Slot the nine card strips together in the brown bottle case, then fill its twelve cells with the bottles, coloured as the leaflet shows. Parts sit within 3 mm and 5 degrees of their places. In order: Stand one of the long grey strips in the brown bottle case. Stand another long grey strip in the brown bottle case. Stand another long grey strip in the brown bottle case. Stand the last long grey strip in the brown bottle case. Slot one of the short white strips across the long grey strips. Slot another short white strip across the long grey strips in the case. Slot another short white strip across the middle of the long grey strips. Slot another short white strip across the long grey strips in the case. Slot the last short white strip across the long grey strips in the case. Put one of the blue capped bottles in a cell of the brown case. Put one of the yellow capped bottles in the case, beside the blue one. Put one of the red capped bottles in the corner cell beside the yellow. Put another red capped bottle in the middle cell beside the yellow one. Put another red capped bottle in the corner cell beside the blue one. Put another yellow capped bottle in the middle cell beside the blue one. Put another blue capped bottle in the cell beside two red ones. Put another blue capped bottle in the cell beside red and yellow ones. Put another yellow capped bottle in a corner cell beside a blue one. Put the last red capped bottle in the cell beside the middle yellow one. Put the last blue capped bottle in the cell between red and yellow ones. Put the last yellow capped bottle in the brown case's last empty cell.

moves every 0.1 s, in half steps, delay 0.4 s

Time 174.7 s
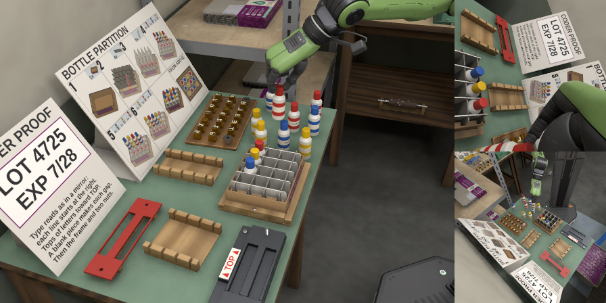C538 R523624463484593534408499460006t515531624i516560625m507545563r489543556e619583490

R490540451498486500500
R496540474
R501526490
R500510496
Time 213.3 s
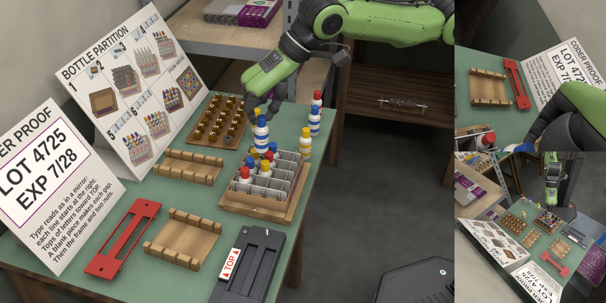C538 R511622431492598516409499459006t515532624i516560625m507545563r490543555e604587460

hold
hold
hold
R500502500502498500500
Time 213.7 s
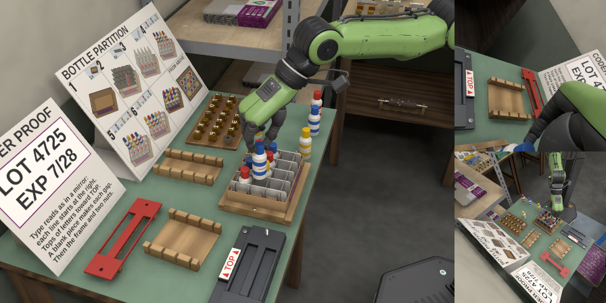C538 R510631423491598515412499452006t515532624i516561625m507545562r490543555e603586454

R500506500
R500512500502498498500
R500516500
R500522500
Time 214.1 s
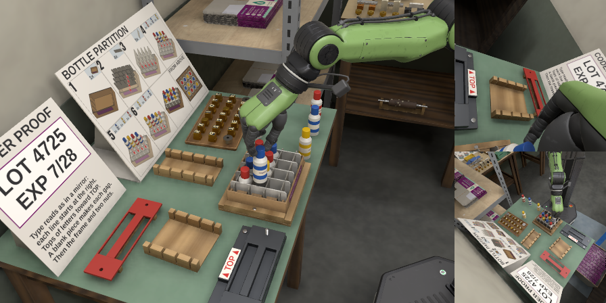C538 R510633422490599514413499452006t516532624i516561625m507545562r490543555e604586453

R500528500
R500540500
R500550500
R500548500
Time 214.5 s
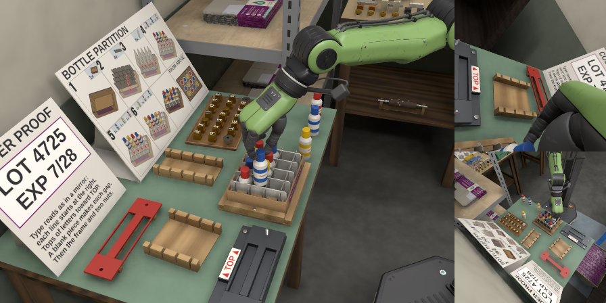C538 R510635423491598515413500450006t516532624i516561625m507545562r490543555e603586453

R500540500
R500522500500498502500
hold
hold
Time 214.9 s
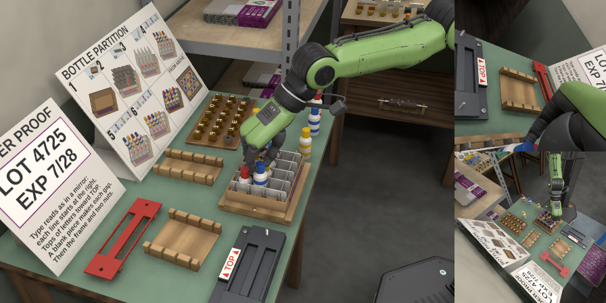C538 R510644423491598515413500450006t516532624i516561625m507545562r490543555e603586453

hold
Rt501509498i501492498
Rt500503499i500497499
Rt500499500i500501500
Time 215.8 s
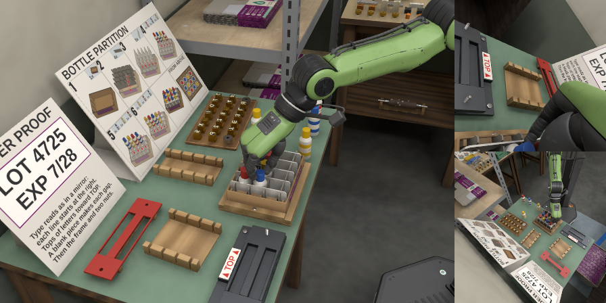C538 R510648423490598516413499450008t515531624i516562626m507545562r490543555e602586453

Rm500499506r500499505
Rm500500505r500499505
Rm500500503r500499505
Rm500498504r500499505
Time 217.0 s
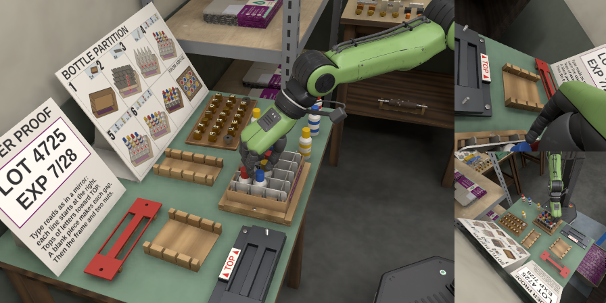C538 R511645423490598515413499450011t515528624i515566626m507542572r490540566e603586453

R566504585504512500500
R568514591504512500500
R568518591506512500500
R566518587506510500500
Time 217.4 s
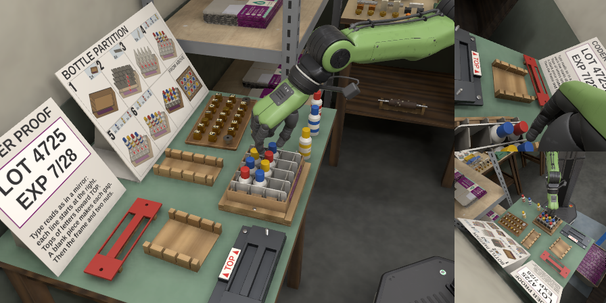C538 R518637433490598517411499455015t515526624i515569626m506543574r490540566e611588460

R557516574504508498500
R542512557502508500500
R522506532
R507502513
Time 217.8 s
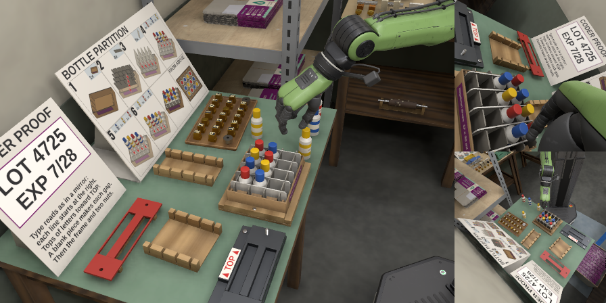C538 R532640451491597521407499463015t515526624i515569626m506543574r490540566e624588475

hold
hold
R500516500502498498500
R500530500
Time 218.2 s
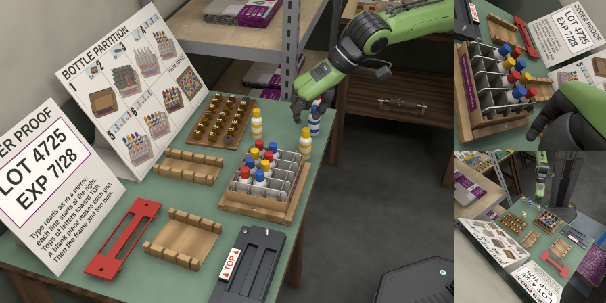C538 R539642461491597522406499467015t515526624i515569626m506543574r490540566e633585487

R500536500500498500500
R500532498500498502500
R500526498500498500500
R500520498500498500500
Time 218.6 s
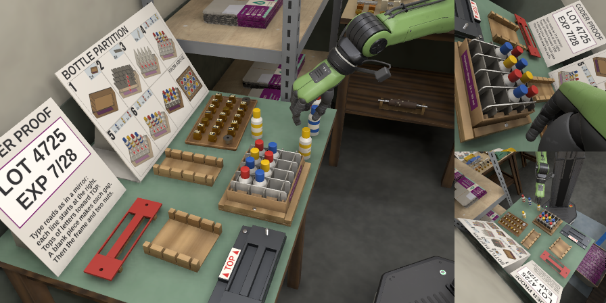C538 R539644461492597523406500466015t515526624i515569626m506543574r490540566e632585487

hold
hold
hold
Rt500505500i500494500
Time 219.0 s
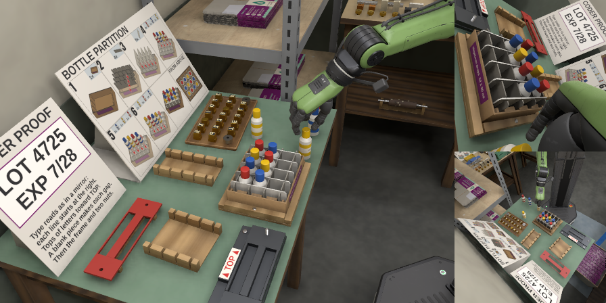C538 R539650461492597523406500465015t515526624i515569626m506543574r490540566e632585485

hold
Rt500505500i500493500
Rt500504500i501493500
Rt500504500i501493500
Rt500502499i500496499
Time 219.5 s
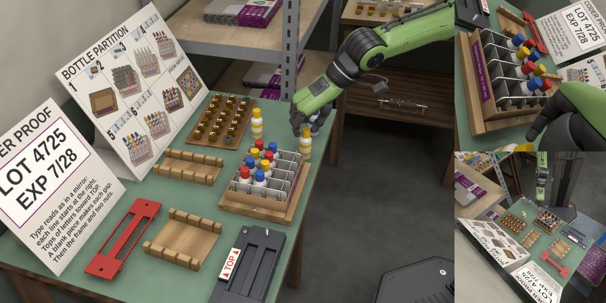C538 R539651461491597523407500464012t515528624i515566626m506543574r490540566e632586484

Rt501507498i501493497m500500499r500500499
Rt501511496i501490495m500500497r500500497
Rt501513496i502489496
R500500500m500500497r500500497
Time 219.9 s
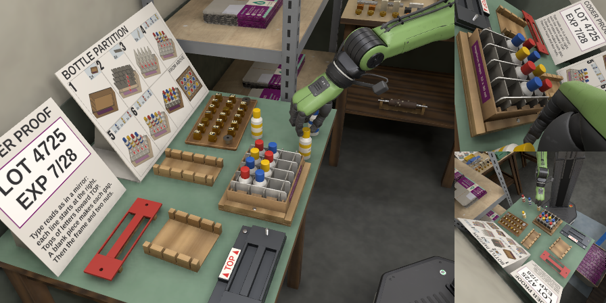C538 R539651461491597523407500464007t515530625i516561627m506543574r490540566e632586484

Rm500500497r500500497
Rm500500497
Rm500500497r500500497
R500488500
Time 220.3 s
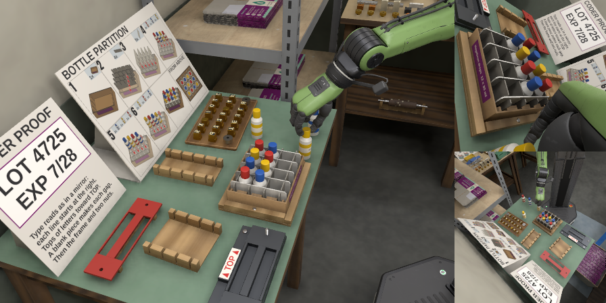C538 R539651461492597523407500464006t515531624i516560625m506544572r490540563e632586484

R500468500500502500500m500500497r500501497
R500442500500504500500
R500418498500506500500
R497410492500506502500m500500497r500501498
R489418483
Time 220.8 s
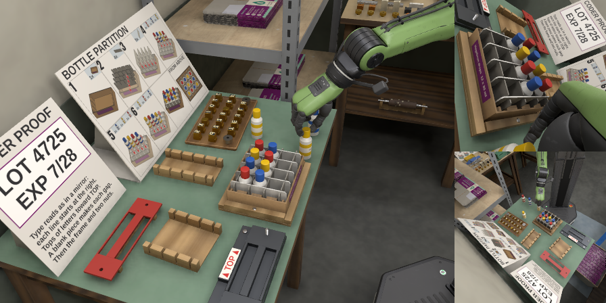C538 R539650461491597523407500465005t515532624i516560625m506544568r490540559e632585485

R480442470500498502500
R467468455500494500500t502511497m500501499r500501499
R460496443500488500500
R455518435500484500500
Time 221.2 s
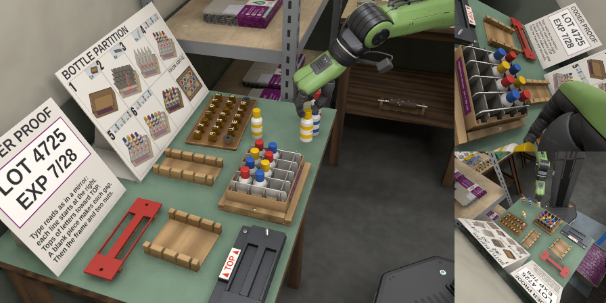C538 R539635461492597523405499468005t515532624i516560625m506544565r490542557e632584489

R460528439500484500500
R467522451498488500500
R480514468
R493506485500496502500
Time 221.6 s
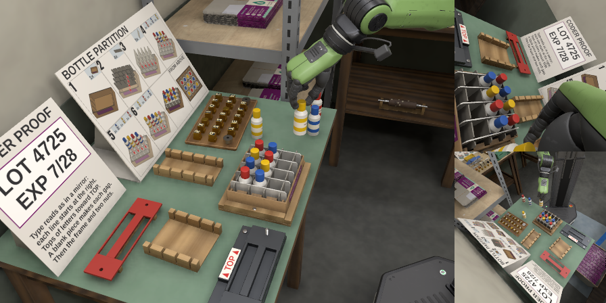C538 R533628452490597522407499464006t515532624i516560625m506545563r490543555e627587481

R500502496500498502500
hold
hold
R500502500
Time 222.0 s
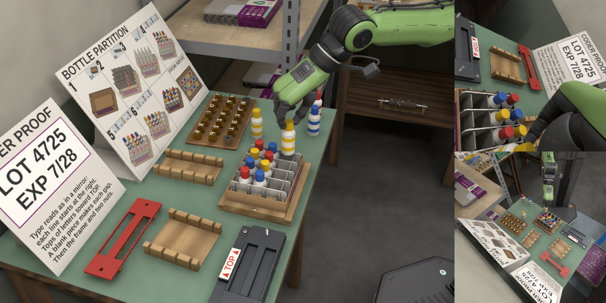C538 R526632442489597521410499457006t516531624i516560625m506545563r490543555e621589470

R498506500502498498500
R500512500
R500518500502498500500
R502524500
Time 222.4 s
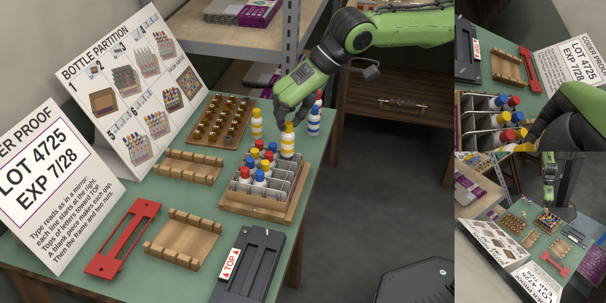C538 R526633442488597521410498456006t516531624i516560625m506545563r490543555e621589470

R500528500500498500500
R500540500
R500550500500498500500
R500550500
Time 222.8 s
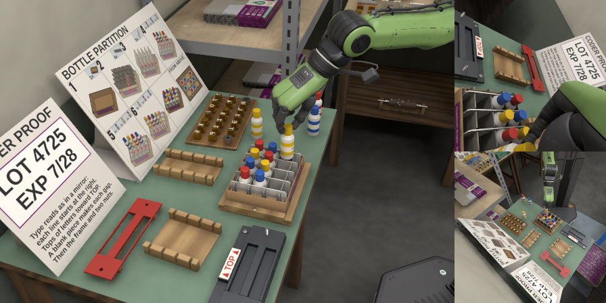C538 R526635442488597522411499455006t516531624i516560625m506545563r490543555e621589470

R500538498
R500520498
hold
R500500500
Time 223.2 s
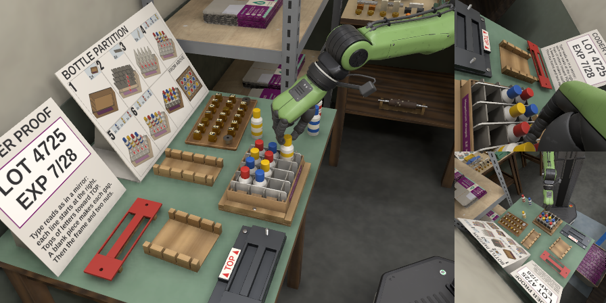C538 R526643442488597522411499454006t516531624i516560625m506545563r490543555e621589469

hold
Rt501509498i501491498
Rt500503499i500497499
Rt500499500i500501500
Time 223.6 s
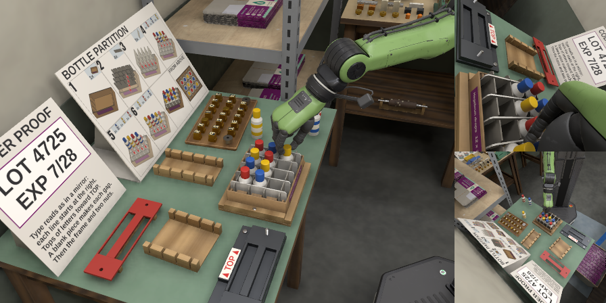C538 R526648442488597522412499453006t516531624i516560625m506545563r490543555e620589468

Rt500498500i500502500
Rt500497500i500503500
hold
Ri500502500r500500501
Rt500501500i500502500m500498503r500499504
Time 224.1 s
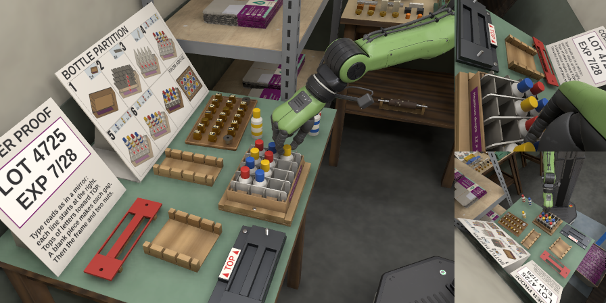C538 R526648442488597522412499453007t515531624i516561626m506545563r490543555e620589468

Rt500501500m500498505r500499505
Rt500500501m500499508r500499505
Rt500499500i499500499r500499505
Ri499500500m500500504r500499505
Ri499500500m500500502r500499504
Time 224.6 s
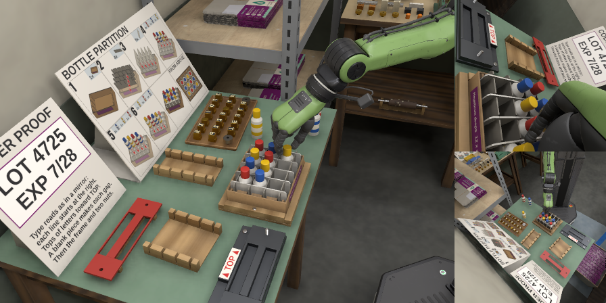C538 R526648442488597522412499453012t515528624i516565626m506545564r490543556e620589468

R502496500m500500502r500499503
R504478504m500500502
R505458510500504502500
R510450527498508502500m500501502
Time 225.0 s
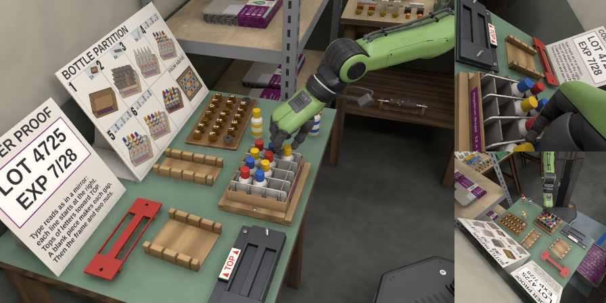C538 R526648442488597522412499453011t515528624i515566625m506543571r490541563e620589468

R519454543498512502500t500498500i500502500m500501501
R528466562498518502500
R533480577498520500500
R538494589498524500500t500499500
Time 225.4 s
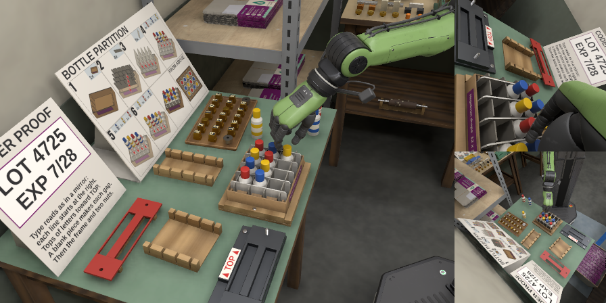C538 R526644443487597522411499454012t515528624i515566626m506543573r490540566e622589470

R539504595496526498500
R541510599496528498500
R541512601496528498500
R543512601496528498500
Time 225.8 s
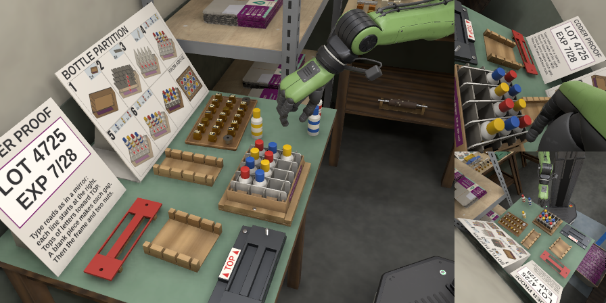C538 R532637454489597521407497465015t515526624i515568626m506544574r490540566e627587481

R541512599496526498500
R541512597496524498500
R537510593498520498500
R532508579498516498500
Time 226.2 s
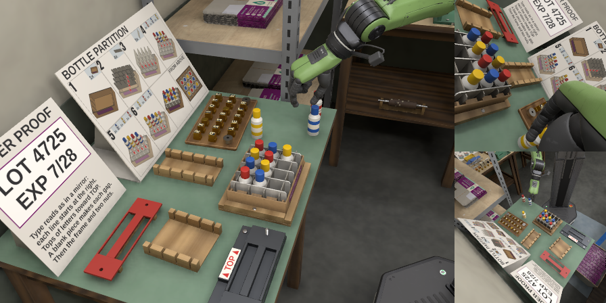C538 R540638474494598520401498483015t515526624i515568626m506544574r490540566e633579500

R524508560498510498500
R514504533
hold
hold
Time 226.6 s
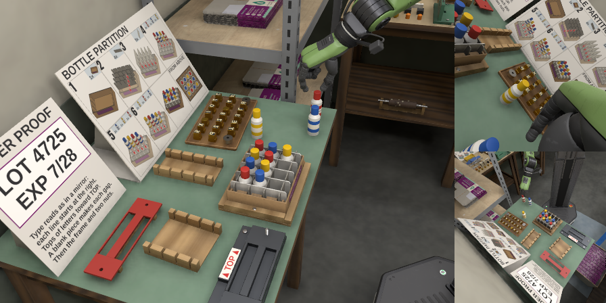C538 R549641494499598518400499500015t515526624i515568626m506544574r490540566e635566517

hold
R500516498
R500530500500496500500
R500536500500494500500
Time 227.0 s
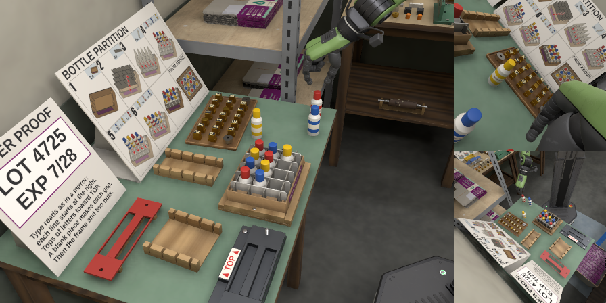C538 R552642502500599517400500504015t515526624i515568626m506544574r490540566e635560523

R500534500500494500500
R500526498500496500500
R498518498500496500500
R498510500
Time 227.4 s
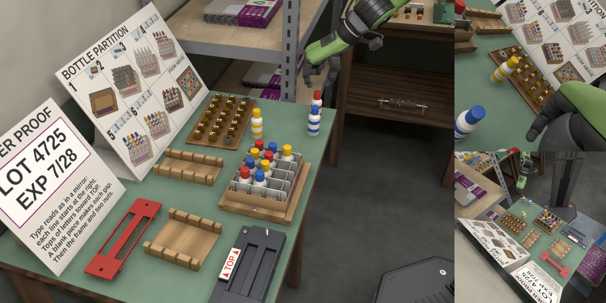C538 R552645502501599517400500503015t515526624i515568626m506544574r490540566e636563521

hold
hold
Rt500504500i500495500
Ri500494500
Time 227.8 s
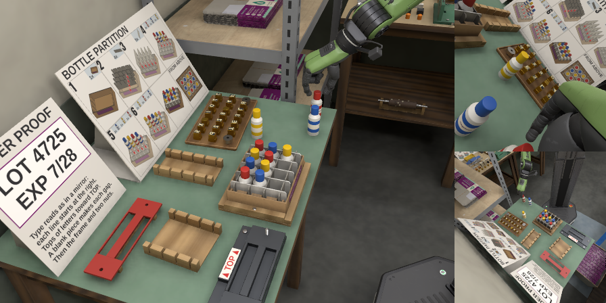C538 R552650502500599517400500500015t515526624i515568626m506544574r490540566e637566517

Rt500504500i500494500
Rt500504500i501493500
Ri501494500
Rt500499500i500497499
